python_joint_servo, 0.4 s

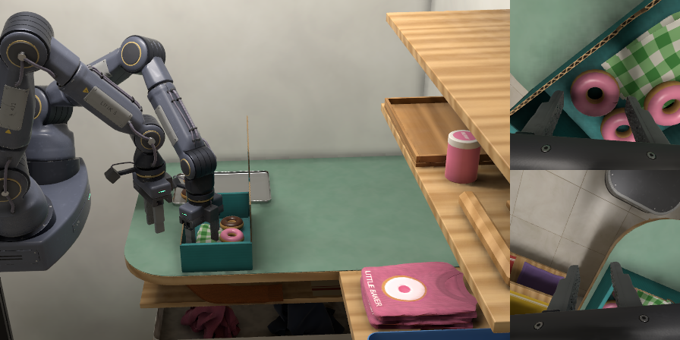R joints -18 22 -15 118 -21 43 -11, 387 -200 183, 0 0 -100, -50 87 0, 35. L joints -26 69 5 78 -32 47 11, 484 -70 47, 0 0 -100, 67 74 0, 71. Torso joints 575. Base. Camera 605 -1617 1000, 1 90 -44, 100 -2 -2
right.servo_j([-0.315, 0.391, -0.269, 2.064, -0.361, 0.755, -0.189])
right.gripper.move(0.035)
left.servo_j([-0.453, 1.213, 0.089, 1.367, -0.555, 0.816, 0.196])
left.gripper.move(0.071)
torso.move(0.575)
base.move(0.000, 0.000, 0.000)

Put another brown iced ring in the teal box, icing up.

left.servo_j([-0.405, 1.006, 0.110, 1.484, -0.533, 0.893, 0.120])
left.gripper.move(0.078)
